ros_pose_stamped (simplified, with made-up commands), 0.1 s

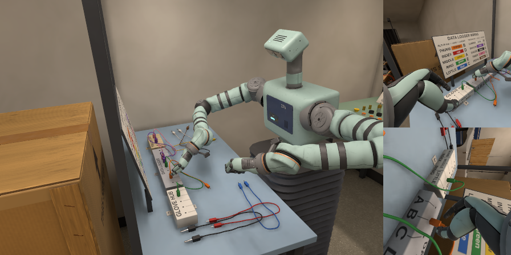R 581 -62 904, 60 -39 -70, 54 84 -1, 13, tips 13 21 104, 13 58 106, 5 36 62. L 439 243 1057, 1 -64 -77, -95 25 -21, 14, tips 13 -20 104, 13 -58 105, 5 -36 62. Base. Camera 768 889 1535, -26 -88 -40, -95 30 -5
right_pose: {position: {x: 0.5808, y: -0.0623, z: 0.9043}, orientation: {x: 0.255, y: 0.886, z: -0.113, w: 0.371}}
right_gripper: {position: 0.0131}
right_thumb: {thumb_x: 0.0129, thumb_y: 0.0212, thumb_z: 0.1043}
right_index: {index_x: 0.0130, index_y: 0.0576, index_z: 0.1056}
right_middle: {middle_x: 0.0054, middle_y: 0.0363, middle_z: 0.0621}
left_pose: {position: {x: 0.4393, y: 0.2428, z: 1.0572}, orientation: {x: 0.547, y: -0.766, z: 0.276, w: 0.194}}
left_gripper: {position: 0.0142}
left_thumb: {thumb_x: 0.0129, thumb_y: -0.0204, thumb_z: 0.1043}
left_index: {index_x: 0.0128, index_y: -0.0580, index_z: 0.1050}
left_middle: {middle_x: 0.0052, middle_y: -0.0365, middle_z: 0.0622}
base: {forward: 0.0000, left: 0.0000, turn_left: 0.000}

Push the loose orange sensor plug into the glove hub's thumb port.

right_pose: {position: {x: 0.5636, y: -0.0531, z: 0.9284}, orientation: {x: 0.265, y: 0.890, z: -0.110, w: 0.355}}
right_gripper: {position: 0.0134}
right_thumb: {thumb_x: 0.0127, thumb_y: 0.0210, thumb_z: 0.1043}
right_index: {index_x: 0.0130, index_y: 0.0581, index_z: 0.1056}
right_middle: {middle_x: 0.0054, middle_y: 0.0366, middle_z: 0.0613}
left_pose: {position: {x: 0.4390, y: 0.2428, z: 1.0574}, orientation: {x: 0.547, y: -0.766, z: 0.277, w: 0.193}}
left_gripper: {position: 0.0144}
left_thumb: {thumb_x: 0.0130, thumb_y: -0.0205, thumb_z: 0.1043}
left_index: {index_x: 0.0131, index_y: -0.0583, index_z: 0.1051}
left_middle: {middle_x: 0.0051, middle_y: -0.0365, middle_z: 0.0621}
base: {forward: 0.0001, left: -0.0002, turn_left: 0.000}
